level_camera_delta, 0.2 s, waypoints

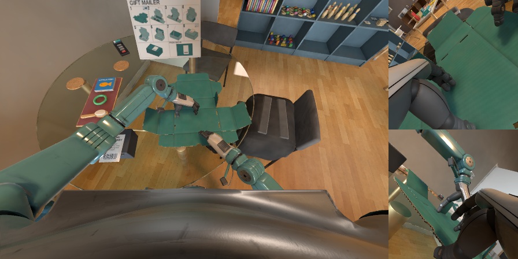R 45 527 231, -41 77 49, -49 -64 59, 37, tips 15 11 124, 16 82 125, 6 44 75. L -38 544 383, 0 100 0, -98 0 -20, 74, tips 16 -2 125, 21 -91 125, 4 -91 125. Base. Head 0 62. Camera 564, 0 88 47, 100 0 0

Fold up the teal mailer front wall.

R502500501500497500499t500500500i500500500m500501500 L500506500500500500482t500491501i500507501m500503500 B500500500
